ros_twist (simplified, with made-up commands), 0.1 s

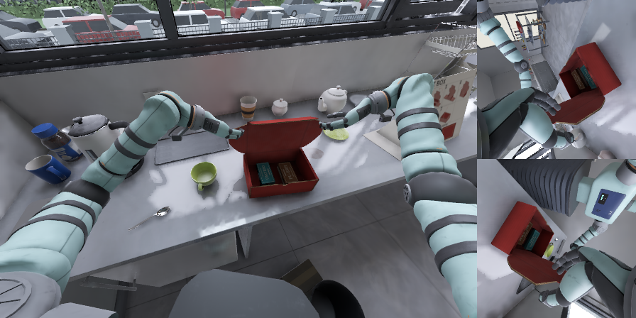R 618 -216 1066, 52 67 -53, -82 56 -9, 44, tips 12 11 105, 18 67 106, 3 68 105. L 536 93 1066, 79 -32 -53, 43 90 9, 44, tips 12 -11 104, 18 -67 105, 4 -67 105. Base. Head 8 42. Camera 132 11 1383, 66 10 -75, 14 -99 -2

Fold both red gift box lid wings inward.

right_twist: {linear: {x: 0.026, y: 0.076, z: -0.073}, angular: {x: 0.04, y: -0.04, z: -0.07}}
right_gripper: {position: 0.044}
right_thumb: {thumb_x: 0.000, thumb_y: 0.000, thumb_z: 0.000}
right_index: {index_x: 0.000, index_y: 0.000, index_z: 0.000}
right_middle: {middle_x: 0.000, middle_y: 0.000, middle_z: 0.000}
left_twist: {linear: {x: 0.049, y: -0.047, z: -0.070}, angular: {x: 0.07, y: -0.05, z: 0.16}}
left_gripper: {position: 0.044}
left_thumb: {thumb_x: 0.000, thumb_y: 0.000, thumb_z: 0.000}
left_index: {index_x: 0.000, index_y: 0.000, index_z: 0.000}
left_middle: {middle_x: 0.000, middle_y: 0.000, middle_z: 0.000}
cmd_vel: {linear: {x: 0.000, y: 0.000}, angular: {z: 0.00}}
head: {pan: 0.00, tilt: 0.00}
